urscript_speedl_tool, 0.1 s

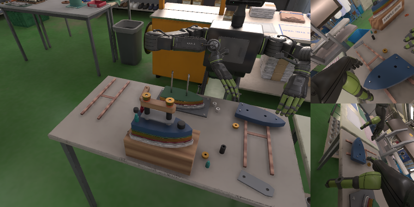R 331 596 818, -11 98 -17, 57 -8 -82, 96, tips 92 -4 97, 26 138 103, 5 149 105, -17 145 97, -38 124 85. L 541 551 654, -4 100 3, 52 0 86, 92, tips 15 7 124, 21 -100 126, 4 -100 125, -13 -101 122, -28 -100 105. Base. Camera 667, 0 64 77, 100 0 0

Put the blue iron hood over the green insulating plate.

speedl(in_tool([0.022, -0.010, 0.113, 0.00, 0.00, 0.00]), a=5) # right
rq_move(0) # right
set_thumb([0.019, 0.008, -0.020]) # right
set_index([0.000, 0.000, 0.000]) # right
set_middle([0.000, -0.003, 0.012]) # right
set_ring([0.000, 0.000, 0.000]) # right
set_little([0.000, 0.000, 0.000]) # right
speedl(in_tool([-0.007, 0.001, 0.114, 0.00, 0.00, 0.00]), a=5) # left
rq_move(12) # left
set_thumb([0.000, 0.000, 0.000]) # left
set_index([0.000, 0.000, 0.000]) # left
set_middle([0.000, 0.000, 0.000]) # left
set_ring([0.000, 0.000, 0.000]) # left
set_little([0.000, 0.000, 0.000]) # left
set_base([0.000, 0.000, 0.00])
